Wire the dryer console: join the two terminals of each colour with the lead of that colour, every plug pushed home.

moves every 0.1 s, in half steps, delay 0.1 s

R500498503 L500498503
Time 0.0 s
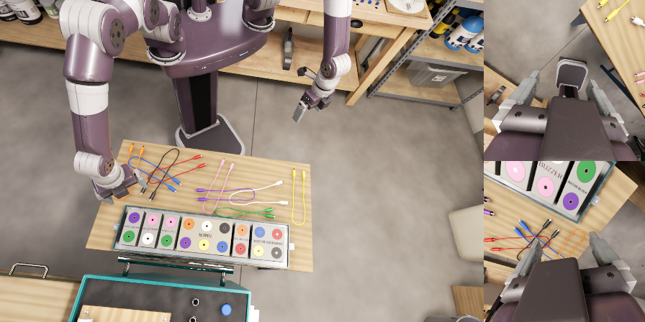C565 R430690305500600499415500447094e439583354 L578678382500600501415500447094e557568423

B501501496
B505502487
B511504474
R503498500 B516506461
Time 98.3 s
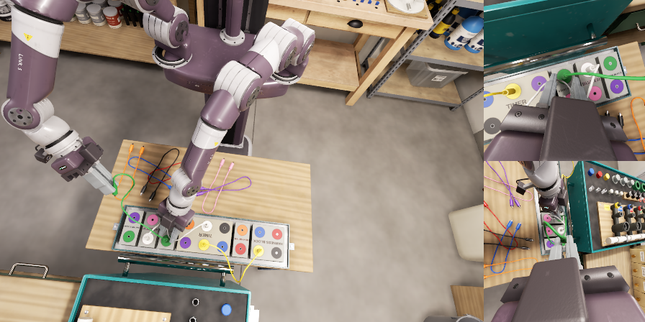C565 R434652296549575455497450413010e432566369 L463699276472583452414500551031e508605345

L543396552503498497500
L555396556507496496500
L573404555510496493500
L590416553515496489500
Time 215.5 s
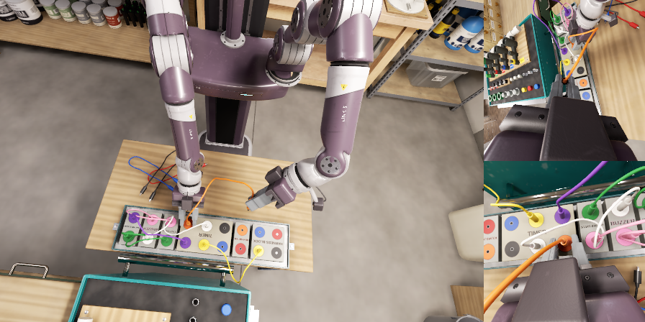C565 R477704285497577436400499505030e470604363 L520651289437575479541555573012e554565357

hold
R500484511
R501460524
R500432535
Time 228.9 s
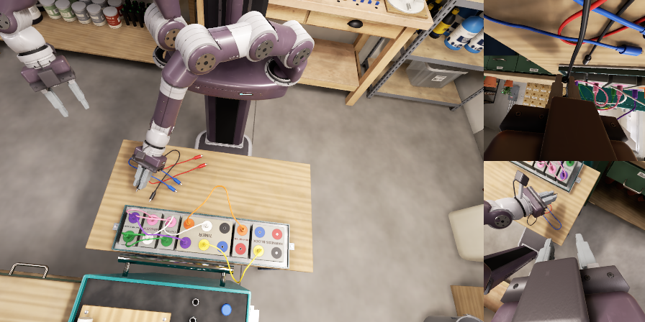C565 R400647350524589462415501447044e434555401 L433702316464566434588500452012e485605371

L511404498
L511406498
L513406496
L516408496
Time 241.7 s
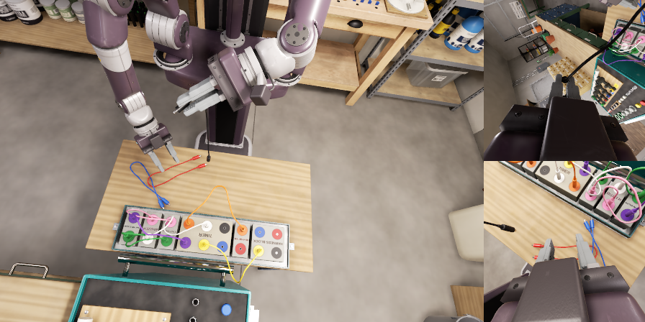C565 R459686328538578450421500439044e442574372 L480596321415544470552576461012e549546400

hold
hold
hold
hold
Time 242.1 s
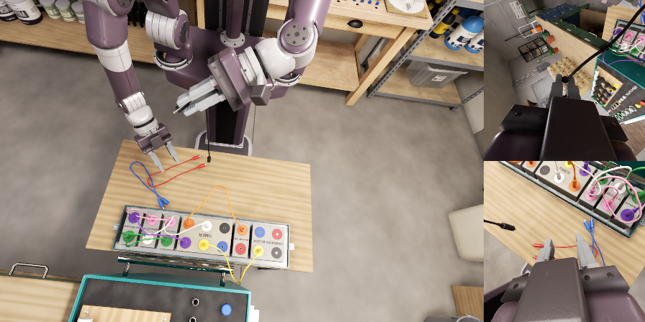C565 R459686328538578450421500439044e442574372 L480596321415544470552576461012e549546400

hold
hold
hold
hold
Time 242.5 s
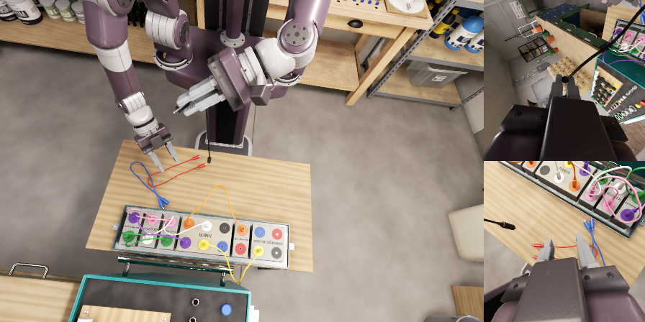C565 R459686328538578450421500439044e442574372 L480596321415544470552576461012e549546400

hold
hold
R529500522
R561500545
R582500552501504501500
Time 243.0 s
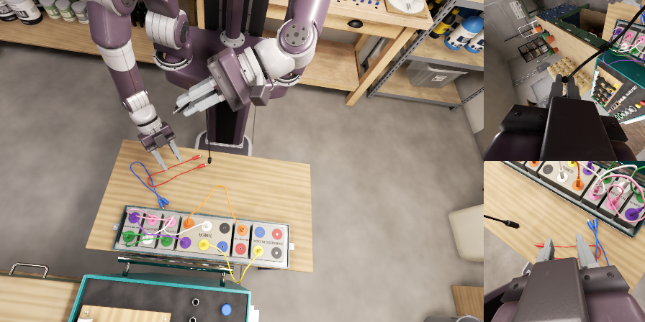C565 R463687331538578450421500439044e444574373 L480596321415544470553576461012e549546400

R589502548503506503500
R579502538501504510500
R564500525499500517500
R552500509499498517500e557494520
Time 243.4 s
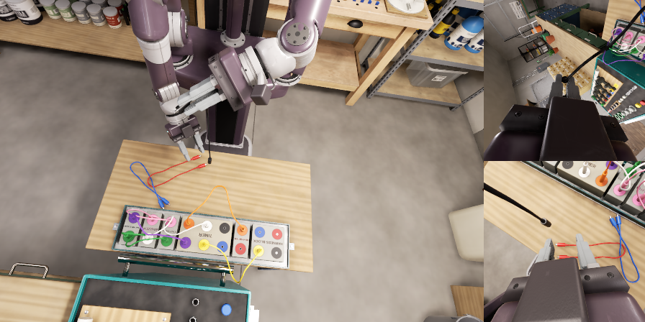C565 R481687340531581450419496442044e459573379 L480596321415544470552576461012e549546400

R543500496498496513500e542498507
R526500495e524500502
Re507500502
R500498500
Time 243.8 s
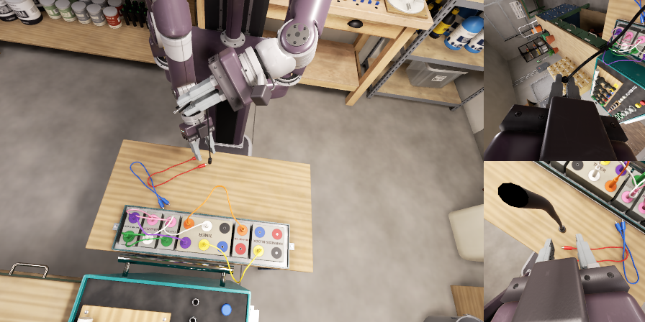C565 R488687339526582450420489441044e469572382 L480596321415543470552576461012e549545400

hold
hold
hold
R516498482
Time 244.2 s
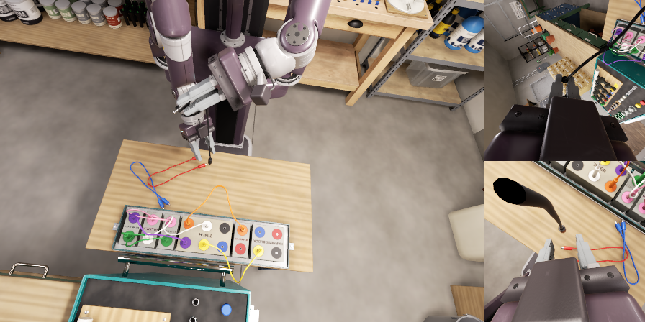C565 R488687339527582450420489441044e469572382 L480596321415543470552576461012e549545400

R527498467
R521498475
R506498492500500500460
R500498500500500500460
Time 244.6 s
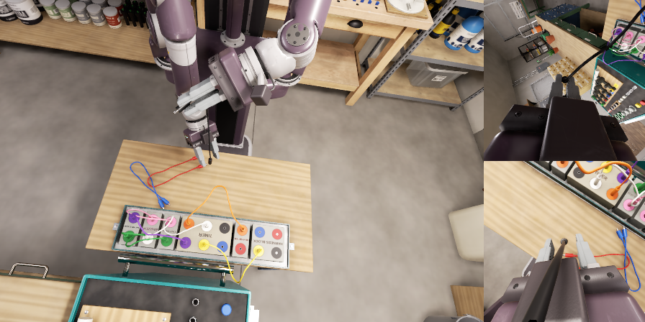C565 R492687334526582450420489441044e471573380 L480596321415543470552576461012e549545400

R498498504500500500460
R500498503500500500488
R500494503497500500500 L504502502
R501468501490498501500 L524518491503498500500
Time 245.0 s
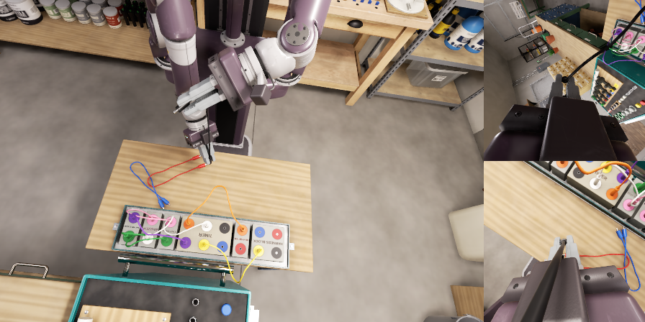C565 R492687334526582450420489441011e471573380 L480596321415543470552576461012e549545400

R503440497479498498500e495464530 L547534483507496499500e499500490
R506428478459498497500e504474513 L556542481513492499500e502504476
R509430454442496499500e511502498 L556544478517488498500e504504475
R513444441435498501500 L555544476523482498500e504502477
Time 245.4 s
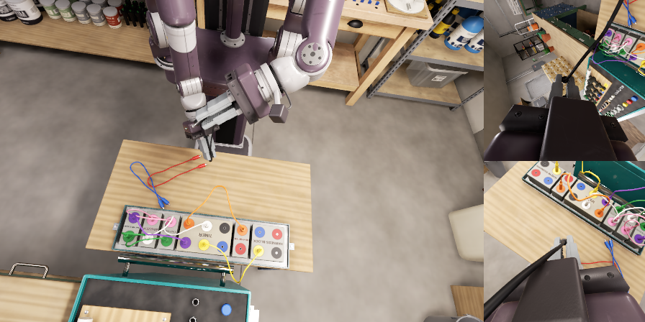C565 R493675331528569433421477443011e470568384 L490604317416546470554578469012e550546397

R521456437436500502500 L553542475527478497500
R530468439438506506500 L558548474533472497500
R538476438442512511500 L566554471540466499500
R541482426457518515500 L575560466544460500500
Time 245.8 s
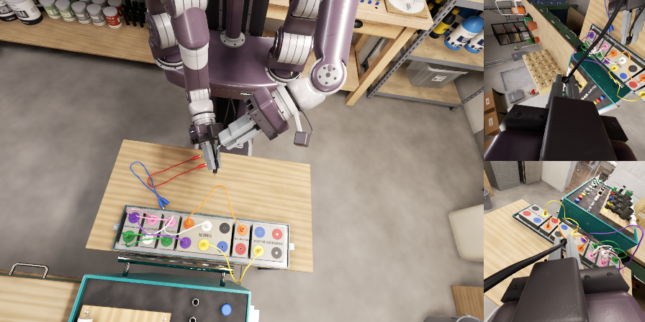C565 R498666317524534409422451461011e477577380 L502614311423554467558581497012e551547391

R543490411480524516500 L579562462547456500500
R537502405507522510500 L575560463544456503500
R529514410528516501500 L566554468538458506500
R517526427541510494500 L556546475532462505500
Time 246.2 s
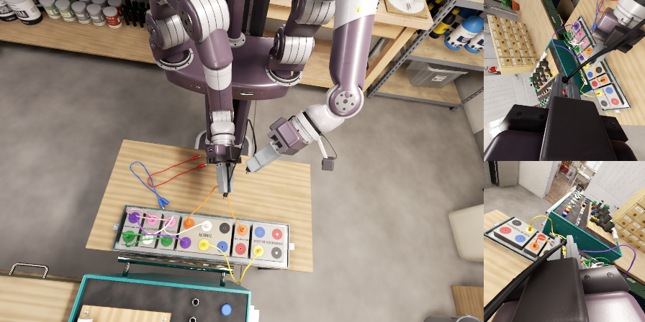C565 R507666296507531405422443476011e488585372 L521629302434565464549575545012e554550380

R508534446547504489500 L547538480527468505500
R501538463549500485500 L540532484521472505500
R500540473550496483500 L537530484521474505500
R498542480549494482500 L535526484518478505500
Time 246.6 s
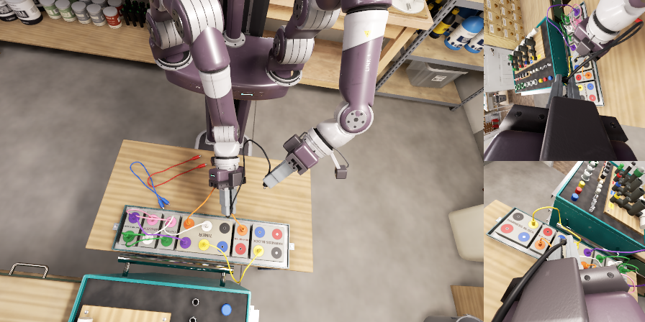C565 R509673287509558419417459462011e485583368 L530636298438569462535567565012e557552375

R495542486547494480500 L532524484515480505500
R493538490540494482500 L529522487515482505500
R490536495533494486500 L527520488515482505500
R490544501530496488500 L532524484517478506500
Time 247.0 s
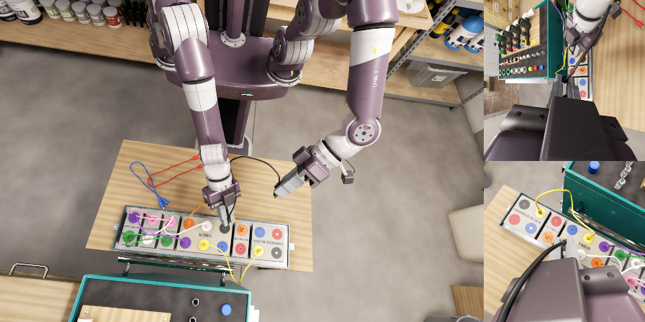C565 R508682283522578442415485449011e479586362 L537642294441572463522559578012e560555370

R496552504527496488500 L536530477520476506500
R497566500517496492500 L542538466524472508500
R497568500 L542542460524470508500
R500542503500500497500 L526526475514480503500
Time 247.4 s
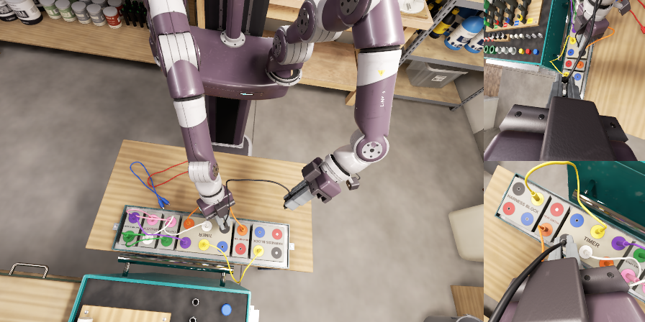C565 R507695283529585456417500445011e474602361 L545649288444575464503545589012e564560362

R498512504 L507506496503492500500
hold
hold
hold
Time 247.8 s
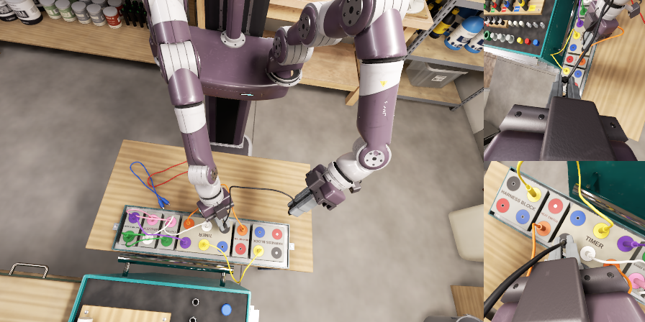C565 R507699283530585456416500445011e474607360 L547652286446575463497542591012e565563359

R500500500 L499500499
R500500500
hold
L498496504500500500500
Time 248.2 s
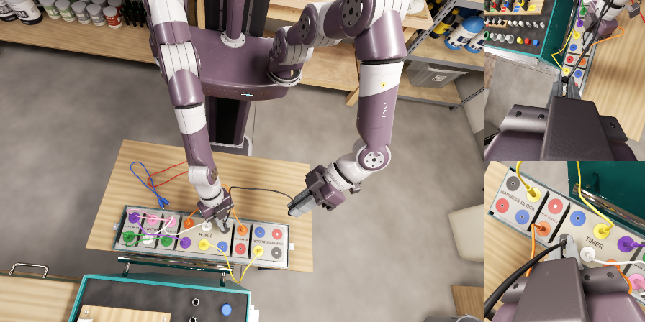C565 R507699282530585456416500445011e474607360 L547652286446575463497542591012e565563359

hold
hold
hold
R500504500
R501508499
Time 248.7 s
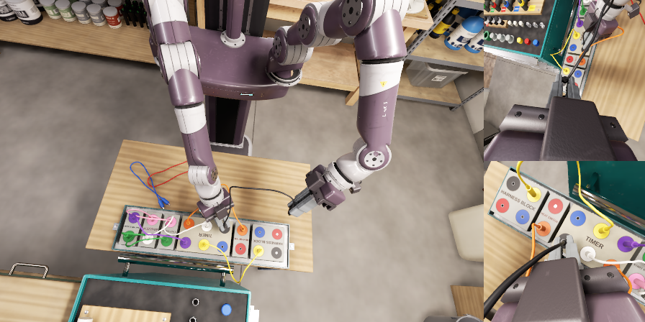C565 R507699283530585456416500445011e474607360 L547652286446576463497542591012e565563359

R501508501
R500508503
R499508501
R499508501
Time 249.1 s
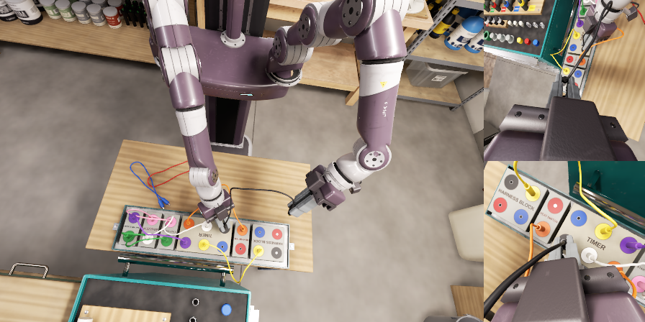C565 R507701282530585456416500445011e474609359 L547652286446576463497542591012e565563359

R499504501
R499506501
hold
hold
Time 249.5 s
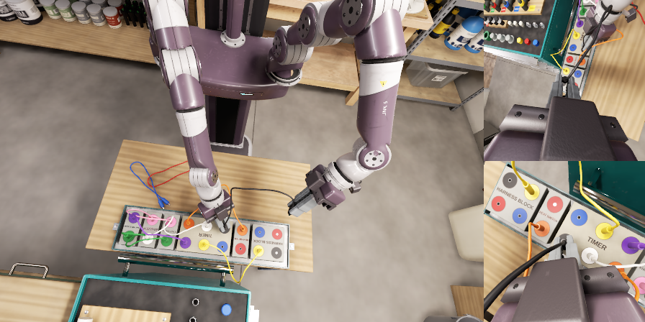C565 R507702282530585456416500445011e474610359 L547652286446576463497542591012e565563359

hold
R499506501
R499510501
R499514501
R499518501
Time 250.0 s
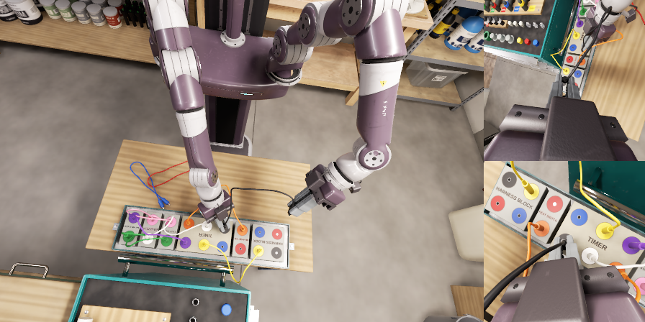C565 R507703282530584455416500445011e474610359 L547652286446575463497542591012e565563359

R499520501
R499522501
R499522501
R499528501
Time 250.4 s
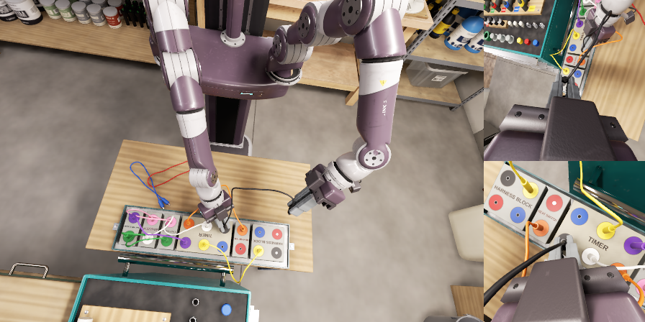C565 R507704282530584455417500445011e474612359 L547651286446575463497542591012e565563359

R499532501
R499538501
R499502496500500500500
R499502499504500502500
